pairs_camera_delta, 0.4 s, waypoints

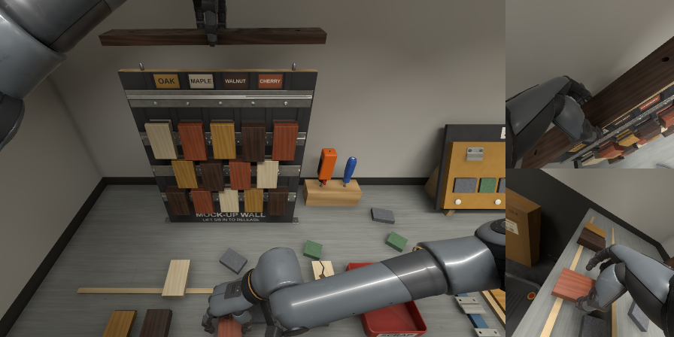R -56 354 540, -1 85 52, -99 -8 11, 38, tips 17 9 124, 27 83 125, 6 44 75, -13 40 67. L -74 -263 465, 0 77 64, 0 64 -77, 52, tips 17 -11 123, 27 -80 125, 6 -80 125, -16 -80 121. Base. Head 0 40. Camera 677, 0 -77 -64

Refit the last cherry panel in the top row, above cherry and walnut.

R: position x=+0 y=+10 z=+8 rotation rx=+0.6 ry=+0.0 rz=+0.0 grip=+3 thumb thumb_x=+0 thumb_y=-2 thumb_z=+0 index index_x=+0 index_y=+3 index_z=+0 middle middle_x=+0 middle_y=+0 middle_z=+0 ring ring_x=+0 ring_y=+0 ring_z=+0 | L: position x=+0 y=+0 z=-1 grip=-15 thumb thumb_x=+2 thumb_y=-27 thumb_z=-5 index index_x=+1 index_y=+15 index_z=-2 middle middle_x=-1 middle_y=+10 middle_z=-2 ring ring_x=-3 ring_y=+3 ring_z=+0 | base forward=+0 left=+0 turn_left=+0.0
